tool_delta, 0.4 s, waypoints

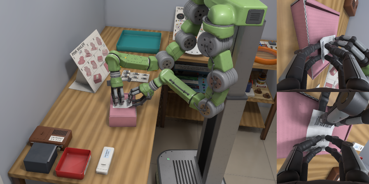R -86 979 1316, 12 92 -38, 29 -40 -87, 8, tips 19 -10 145, 18 14 147, -18 14 146, -18 -11 146. L -11 973 1321, -75 66 -3, -66 -75 -2, 8, tips 19 11 146, 18 -12 148, -18 -11 146, -18 12 146. Base. Camera 1070, 2 57 82, 100 -3 0

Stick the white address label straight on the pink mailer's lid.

R503497511500500500522t498478506i500500499m500500500r500484504 L501489483500501500501t500501500i500500497m500498500r500500500 B500500500
